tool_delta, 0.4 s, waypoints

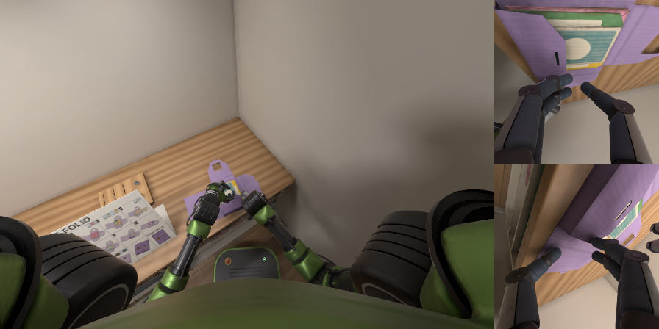R 11 814 312, -33 78 53, -84 -50 21, 45, tips 0 -32 146, 12 31 147, -12 30 147. L -87 755 322, 39 82 41, -42 -24 88, 12, tips 0 15 146, 12 -14 147, -12 -14 147. Base. Camera 1667, 0 85 53, 100 0 0

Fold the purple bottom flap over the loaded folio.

R501497502500500500509t500492501m500500500 L510505515500500500499t500501499i500501500m500500499
